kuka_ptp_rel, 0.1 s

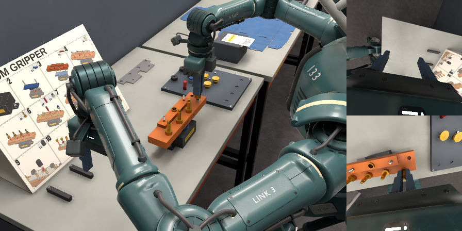R joints 94 30 -88 103 -86 93 -107, 433 -86 109, 0 0 -100, 0 -100 0, 9. L joints 90 67 -72 102 93 -108 -56, 435 362 171, 1 1 -100, 100 -2 1, 76. Torso joints 256. Base. Camera 75 758 699, 37 -71 -60, -89 -46 0

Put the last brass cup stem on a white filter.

R: PTP_REL {A1 -0.10, A2 0.02, A3 -0.06, A4 0.03, A5 -0.11, A6 -0.09, A7 0.00}
R: GRIP(0.0)
